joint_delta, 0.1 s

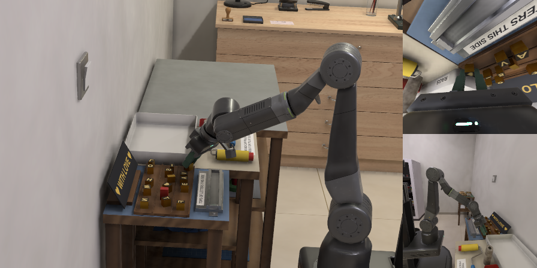R joints 12 17 102 -22 32 36, 518 -206 836, 45 -30 -84, 55 84 0, 21. Torso joints 214. Base. Camera 453 1638 1711, 2 -92 -39, -100 -4 4

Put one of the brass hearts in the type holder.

R500497496504508495492 B500500500
